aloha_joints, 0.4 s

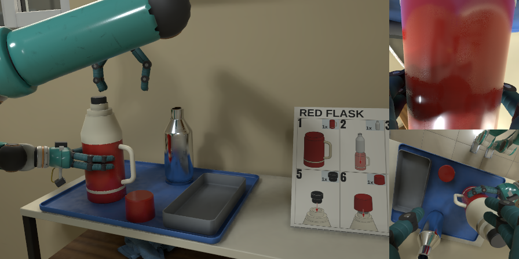R joints 102 85 -62 110 114 -103 -57, 392 -283 338, 0 2 -100, -35 94 1, 85, tips 0 -52 146, 12 51 146, -12 50 146. L joints 60 24 -78 108 -29 -51 -6, 452 -162 125, 72 -68 -14, 69 73 1, 104, tips 0 61 146, 12 -60 147, -12 -59 147. Torso joints 474. Base. Camera -357 -782 431, 90 38 -23, 38 -92 -3
[1.049, 0.420, -1.367, 1.886, -0.511, -0.898, -0.102, 0.82, 0.000, 0.061, 0.146, 0.012, -0.060, 0.147, -0.012, -0.059, 0.147, 1.773, 1.480, -1.080, 1.925, 1.985, -1.806, -1.003, 0.67, 0.000, -0.052, 0.146, 0.012, 0.051, 0.146, -0.012, 0.050, 0.146, 0.474, 0.000, 0.000, 0.000]

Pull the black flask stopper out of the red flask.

[1.042, 0.417, -1.374, 1.876, -0.513, -0.896, -0.100, 0.70, 0.000, 0.017, 0.142, 0.012, -0.024, 0.146, -0.012, -0.024, 0.146, 1.895, 1.193, -1.157, 1.748, 1.955, -1.815, -0.633, 0.68, 0.000, -0.051, 0.146, 0.012, 0.051, 0.146, -0.012, 0.051, 0.146, 0.474, 0.000, 0.000, 0.000]
